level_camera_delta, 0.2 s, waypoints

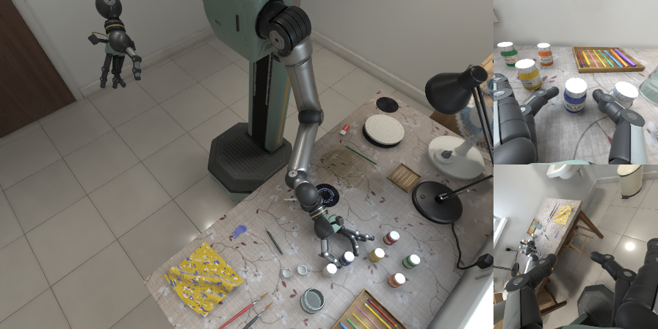R -377 629 748, 24 60 -76, -84 52 14, 52, tips 0 -39 145, 23 102 129, 0 31 147, -23 102 129. L 321 933 268, 50 30 -81, -85 -1 -53, 53, tips 0 36 145, 23 -101 131, 0 -34 147, -23 -101 131. Camera 965, 0 83 55, 100 0 0

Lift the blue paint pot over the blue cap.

R500500500500500500491t500503499i500500500m500493499r500500500 L500500500500500500501t500500500i500498499m500499500r500498499
